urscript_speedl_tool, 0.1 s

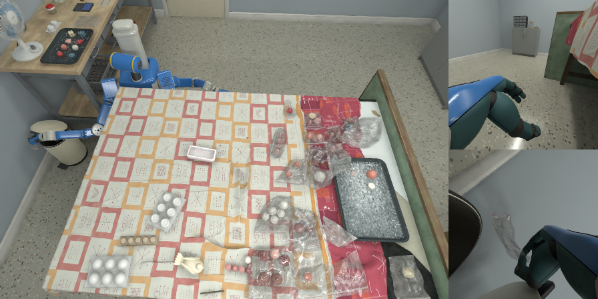R -1515 1612 1084, -74 24 63, -63 6 -77, 0, tips 18 38 105, 19 51 109, 7 45 63. L 28 1603 1418, 42 72 -55, -81 2 -59, 64, tips 15 -7 125, 21 -86 125, 4 -86 125. Base. Camera 2072, -1 86 51, 100 1 0

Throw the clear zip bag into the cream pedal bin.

speedl(in_tool([-0.077, -0.095, 0.000, 0.22, 0.07, -0.37]), a=5) # right
rq_move(255) # right
set_thumb([0.000, 0.000, 0.000]) # right
set_index([0.000, 0.000, 0.000]) # right
set_middle([0.000, 0.000, 0.000]) # right
speedl(in_tool([0.000, 0.000, 0.000, 0.00, 0.00, 0.00]), a=5) # left
rq_move(84) # left
set_thumb([0.000, 0.000, 0.000]) # left
set_index([0.000, 0.000, 0.000]) # left
set_middle([0.000, 0.000, 0.000]) # left
set_base([0.000, 0.000, 0.00])
